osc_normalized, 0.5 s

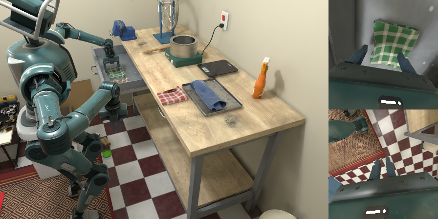R 283 -314 922, 0 0 -100, 98 -18 0, 16. L 398 529 770, 0 9 -100, 100 0 0, 85. Base. Camera 214 -1145 1647, 26 75 -61, 94 -34 -1

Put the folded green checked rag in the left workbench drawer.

[0.000, 0.000, 0.000, 0.000, 0.000, 0.000, 0.71, 0.003, 0.001, 0.188, 0.000, 0.000, 0.000, -0.54, 0.000, 0.000, 0.000]
